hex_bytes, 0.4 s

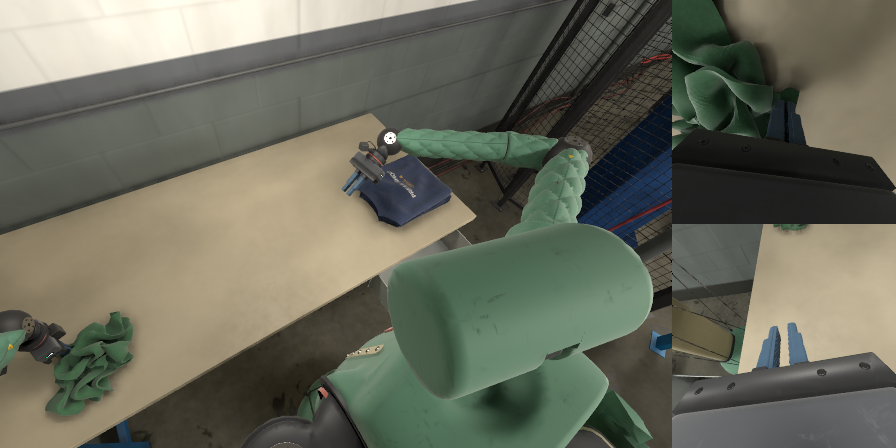R 109 771 670, -61 58 -54, -66 0 75, 12. L -693 999 202, 0 100 0, -78 0 63, 2. Base. Camera 1828, 7 82 57, 100 -9 0

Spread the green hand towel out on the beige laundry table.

800800800800800800E366D59B85A080B7F98D3FFF800800800
